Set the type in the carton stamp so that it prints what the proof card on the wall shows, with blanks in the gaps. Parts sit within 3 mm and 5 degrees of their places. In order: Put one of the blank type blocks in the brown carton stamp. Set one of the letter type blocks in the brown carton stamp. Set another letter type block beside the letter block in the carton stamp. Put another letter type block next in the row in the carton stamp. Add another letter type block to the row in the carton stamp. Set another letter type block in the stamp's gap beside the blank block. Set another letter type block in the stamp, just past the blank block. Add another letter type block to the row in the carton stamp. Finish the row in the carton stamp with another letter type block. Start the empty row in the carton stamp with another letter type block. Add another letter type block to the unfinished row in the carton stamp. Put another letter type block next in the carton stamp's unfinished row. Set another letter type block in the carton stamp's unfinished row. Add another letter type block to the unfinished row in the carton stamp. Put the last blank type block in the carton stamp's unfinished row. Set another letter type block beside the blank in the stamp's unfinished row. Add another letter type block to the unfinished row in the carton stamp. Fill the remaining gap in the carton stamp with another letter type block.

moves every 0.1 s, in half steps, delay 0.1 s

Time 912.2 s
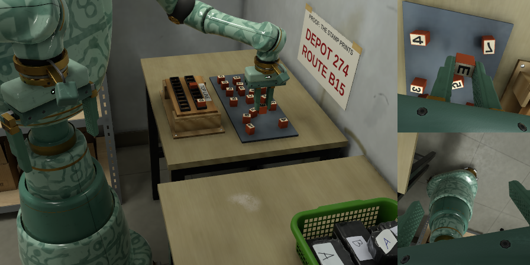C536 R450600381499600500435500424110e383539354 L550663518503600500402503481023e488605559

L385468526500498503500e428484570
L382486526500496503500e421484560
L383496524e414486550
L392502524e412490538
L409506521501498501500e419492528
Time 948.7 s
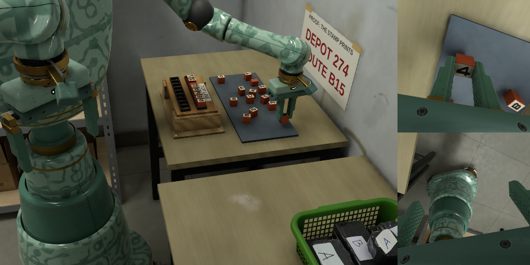C536 R450600381499600500435500424110e383539354 L570674522502600500406502467023e501604542

L440420537
L415426552500504503500
L397448562e422490600
L387468567499504504500e406490590
L382486570500504503500e395490579
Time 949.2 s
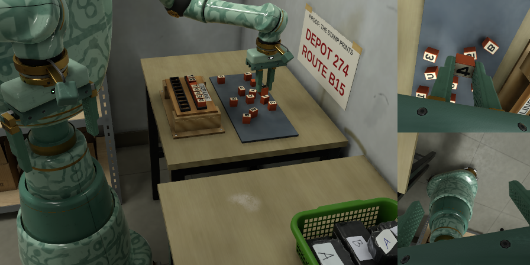C536 R450600381499600500435500424110e383539354 L551657533503600500405503470023e487603564

L383494571500504503500e389488568
L384500569500504503500e381488553
L384500569501504501500e377484540
L384500569501504501500e371480529
L386500568501504501500e367476518
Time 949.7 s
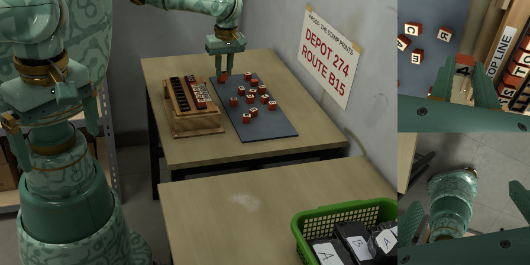C536 R450600381499600500435500424110e383539354 L521655550502600500404502474023e457600580

L395504561501504501500e380474504
L411506553501504501500e395476494
L435508540
L455510527500502500500
L478506512
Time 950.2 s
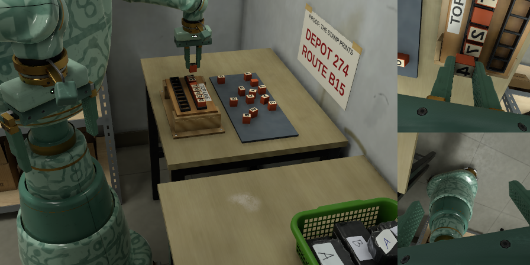C536 R450600381499600500435500424110e383539354 L499657564502600501403502477023e428594581

L493502504
hold
hold
L500516500
L499532499
L499536499500500497500
